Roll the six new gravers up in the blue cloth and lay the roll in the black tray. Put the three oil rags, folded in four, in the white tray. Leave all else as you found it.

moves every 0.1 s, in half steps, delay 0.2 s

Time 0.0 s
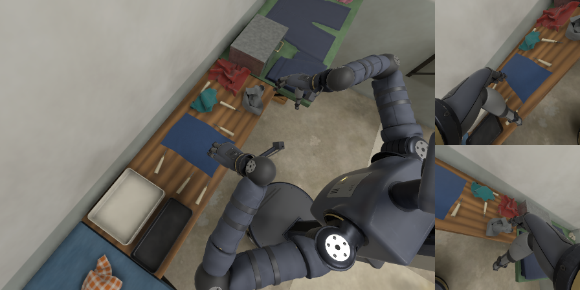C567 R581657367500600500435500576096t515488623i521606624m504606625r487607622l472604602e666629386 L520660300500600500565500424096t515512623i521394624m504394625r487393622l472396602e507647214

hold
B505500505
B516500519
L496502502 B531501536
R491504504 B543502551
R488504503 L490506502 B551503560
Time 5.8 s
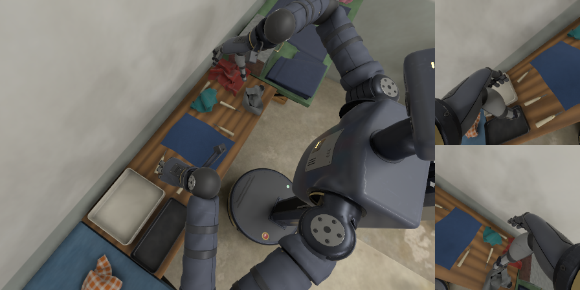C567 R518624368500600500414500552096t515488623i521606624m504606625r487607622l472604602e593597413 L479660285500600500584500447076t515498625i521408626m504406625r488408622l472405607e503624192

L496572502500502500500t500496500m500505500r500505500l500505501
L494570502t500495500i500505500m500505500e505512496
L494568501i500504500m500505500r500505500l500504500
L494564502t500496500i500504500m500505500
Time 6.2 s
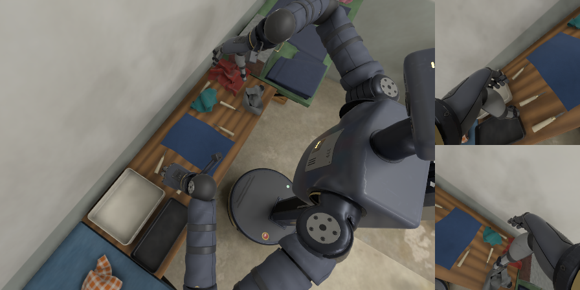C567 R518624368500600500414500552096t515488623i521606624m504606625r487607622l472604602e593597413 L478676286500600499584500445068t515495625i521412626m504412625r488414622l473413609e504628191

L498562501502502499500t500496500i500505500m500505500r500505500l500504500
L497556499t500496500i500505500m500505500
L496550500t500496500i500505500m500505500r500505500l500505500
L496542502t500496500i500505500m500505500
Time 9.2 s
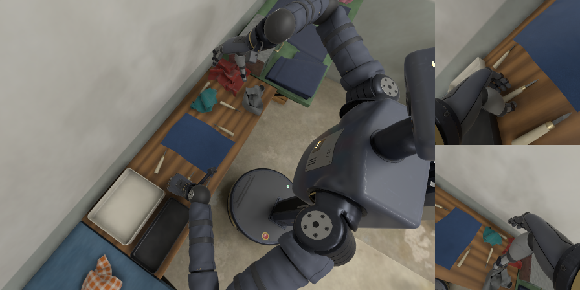C567 R518624368500600500414500552096t515488623i521606624m504606625r487607622l472604602e593597413 L477711286500600500583500444035t515478624i521428626m504428625r488427622l473425609e506641194

L500508500
L500508500
L500508500
L500500500
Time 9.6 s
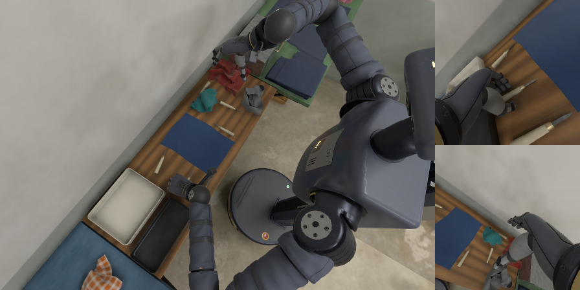C567 R518624368500600500414500552096t515488623i521606624m504606625r487607622l472604602e593597413 L477712286500600501583500444036t515479624i521428625m504428625r488427622l473425609e506641195

Li500499500
hold
hold
hold
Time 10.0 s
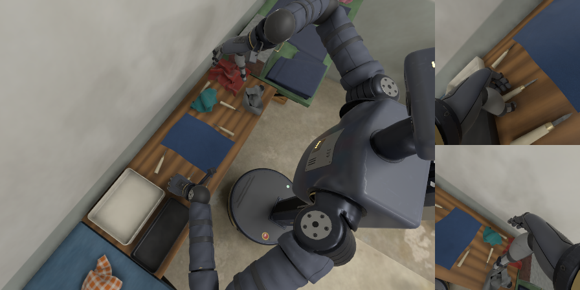C567 R518625368500600500414500552096t515488623i521606624m504606625r487607622l472604602e593597413 L477712286501600500583500444036t515479624i521428625m504428625r488427622l473425609e506642195

hold
Lt500495500i500505500m500505500r500505500l500505500
hold
L500498500t500495500i500505500m500505500r500505500l500505500
Lt500496500i500505500m500505500r500505500l500505500
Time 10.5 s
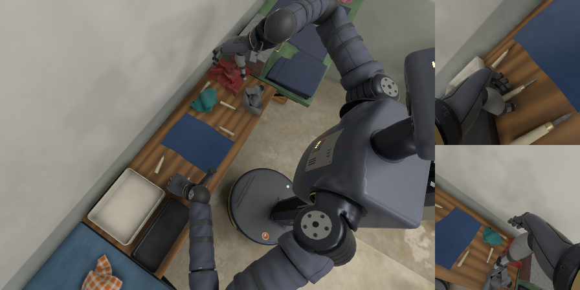C567 R518624368500600500414500552096t515488623i521606624m504606625r487607622l472604602e593597413 L477712286500600500583500444032t515477624i521430625m504430625r488429622l473428609e506642195

Lt500496500i500505500m500505500r500505500l500505500
Lt500496500i500505500m500505500r500505500l500505500
Lt500496500i500505500m500505500r500505500l500505500
Lt500496500i500505500m500505500r500505500l500505500
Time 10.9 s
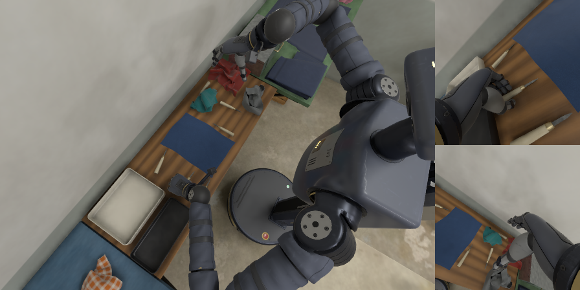C567 R518624368500600500414500552096t515488623i521606624m504606625r487607622l472604602e593597413 L477712286500600500583500444020t515471624i521436625m504437625r488436622l472434609e506641195

Lt500496500i500505500m500505500r500505500l500505500
Lt500495500i500505500m500505500r500505500l500505500
Lt500500499i500506500m500500499r500505500l500505500
Lt500496498i500502499m500501499r500505500l500505500
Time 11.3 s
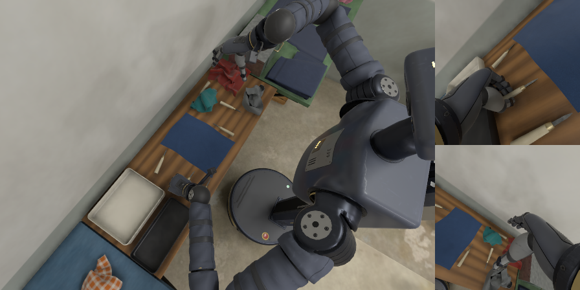C567 R518624368500600500414500552096t515488623i521606624m504606625r487607622l472604602e593597413 L477712286500600500583500444011t515468625i521442626m504442626r488442622l472440609e506641195

Lt501490497i500503498m500501499r500501499
Lt501485496i499504497m500503499r500501499
Li499506498
Lt500489497r500501500
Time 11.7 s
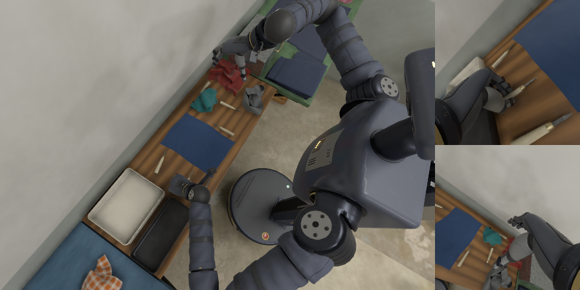C567 R518624368500600500414500552096t515488623i521606624m504606625r487607622l472604602e593597413 L477712286500600500583500444010t516467624i521442626m504443625r488444622l472445609e506641195

Lm500503499
Li500508497
Lr500502499
hold
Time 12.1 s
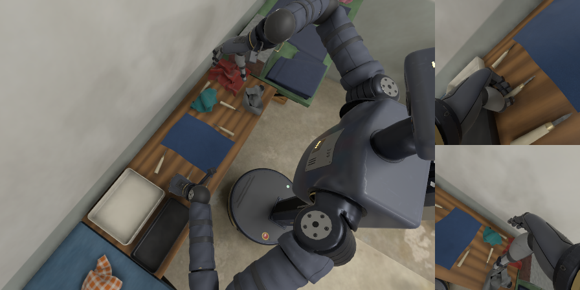C567 R518624368500600500414500552096t515488623i521606624m504606625r487607622l472604602e593597413 L477712286500600500583500444009t516466624i521442626m504443625r487444622l472446609e506641195

hold
L502482504
L501464508
L500462515
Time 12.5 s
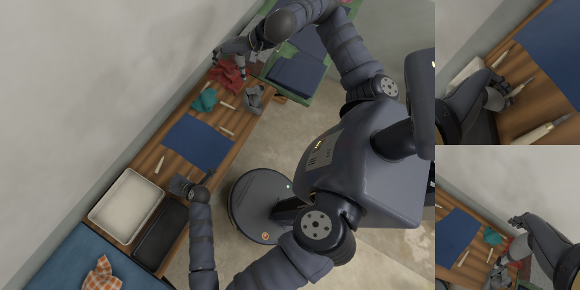C567 R518624368500600500414500552096t515488623i521606624m504606625r487607622l472604602e593597413 L477711286501600500583500444009t516466624i521442625m504443625r487445622l472446609e506641195

L499468524
L501482537
L498494551500502500500t499489497r500501500
L499500568498504501500
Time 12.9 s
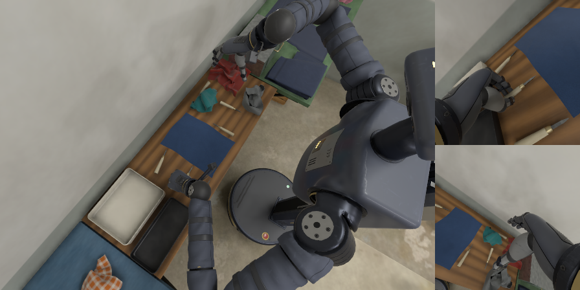C567 R518624368500600500414500552096t515488623i521606624m504606625r487607622l472604602e593597413 L477704291500600500583500444009t516466624i521442625m504443625r487445622l472446609e504641198

L499500583498506501500
L498500592500506500500e475526583
L500500596501506502500
L501500598501506502500
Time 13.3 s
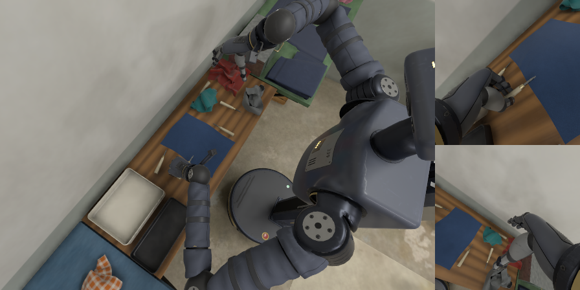C567 R518624368500600500414500552096t515488623i521606624m504606625r487607622l472604602e593597413 L476704307501600500581499441009t515467624i521442625m504443625r487444622l472446609e498648214

L501500593500506500500
L501498582500506500500
L501500569
L502502549503502501500t499489497i500506498r501503499
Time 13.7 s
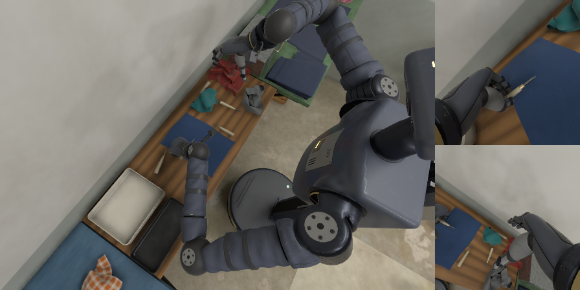C567 R518624368500600500414500552096t515488623i521606624m504606625r487607622l472604602e593597413 L476704328500600499578499437009t515467624i521442625m504443625r487444622l472446609e496652233

L501506532
L501518523e501502522
L503528518e503506518
L503528512
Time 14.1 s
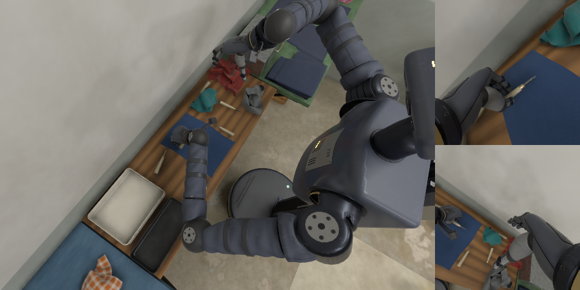C567 R518624368500600500414500552096t515488623i521606624m504606625r487607622l472604602e593597413 L476705338500600500577500436009t515467625i521442625m504443625r488445622l472446609e496654242

L501524508
hold
L500502500
hold
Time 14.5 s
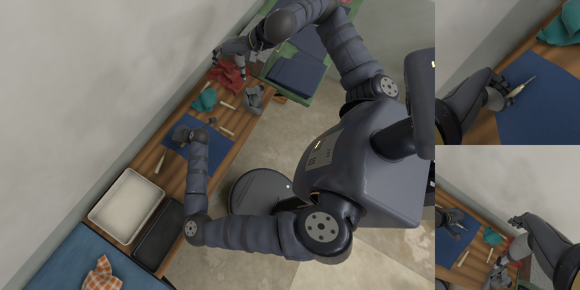C567 R518624368500600500414500552096t515488623i521606624m504606625r487607622l472604602e593597413 L476711341500600500577500436009t515467625i521442625m504443625r488445622l472446609e497656244

hold
Lt499494498i500503499m500502499r500501500
L502500499t501500500i500501500m500501500r500501500
Lt500502500i500498500m500498500r500498500l500498500
Lt500502500i500497500m500497500r500497500l500497500
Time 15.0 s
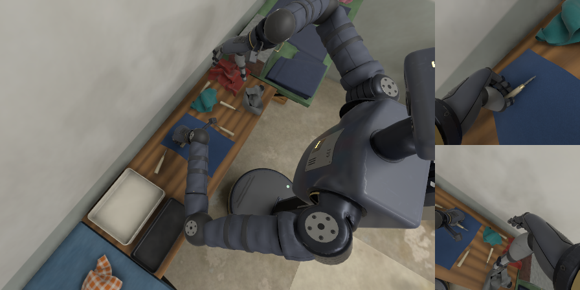C567 R518624368500600500414500552096t515488623i521606624m504606625r487607622l472604602e593597413 L476711341500600500577500436010t515468625i522442626m504443625r488445622l472446609e497656244

Lt499503500i500496500m500495500r500495500l500495500
Lt500506500i500492500m500491500r500492499l500492500
Lt500505500r500492499l500488500
Lt500503500r500492500
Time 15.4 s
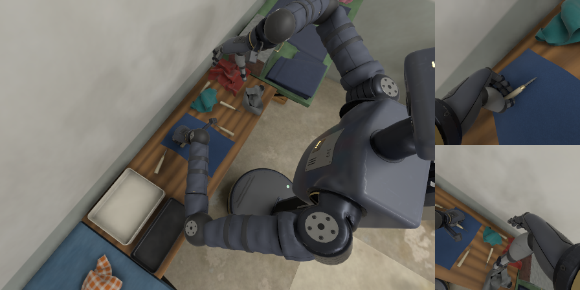C567 R518624368500600500414500552096t515488623i521606624m504606625r487607622l472604602e593597413 L476711341500600500577500436022t515473625i522436625m504436625r488438621l472439609e497656244

Ll500494500
Lr500498500
Lt500499500
hold
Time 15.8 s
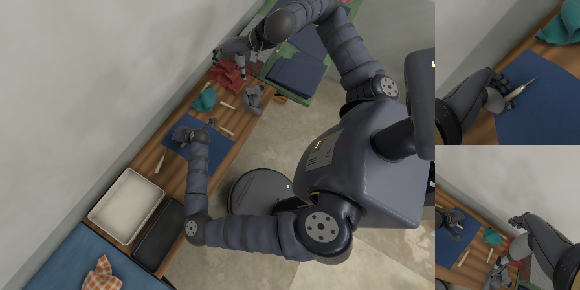C567 R518624368500600500414500552096t515488623i521606624m504606625r487607622l472604602e593597413 L476711341500600500577500436026t515474625i522433625m504433625r488432621l472431609e497656244

hold
L500482500t500501500i499499500m500499500r500499500l500498500
L499466498t500502500i499498500m500498500r500498500l500497500
L500464496
L502474490t500502500r500498500
L504486479
